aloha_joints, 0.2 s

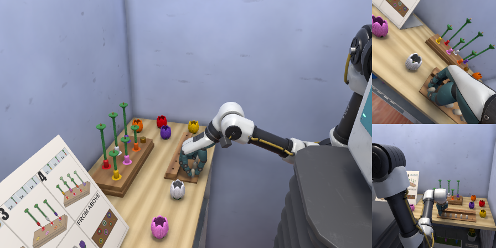R joints -7 14 119 15 -74 0, 401 -267 31, 0 0 -100, 99 13 0, 8, tips 15 34 125, 24 56 126, 7 58 126, -10 40 66, -22 39 60. Torso joints 418. Base. Camera 292 452 597, 16 -86 -48, -98 -20 3
[-0.124, 0.239, 2.076, 0.256, -1.286, -0.006, 0.08, 0.015, 0.034, 0.125, 0.024, 0.056, 0.126, 0.007, 0.058, 0.126, -0.010, 0.040, 0.066, -0.022, 0.039, 0.060, 0.418, 0.000, 0.000, 0.000]

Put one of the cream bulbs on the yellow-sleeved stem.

[-0.125, 0.240, 2.076, 0.256, -1.286, -0.006, 0.00, 0.015, 0.039, 0.124, 0.023, 0.054, 0.125, 0.006, 0.053, 0.125, -0.010, 0.040, 0.064, -0.022, 0.039, 0.058, 0.418, 0.000, 0.000, 0.000]
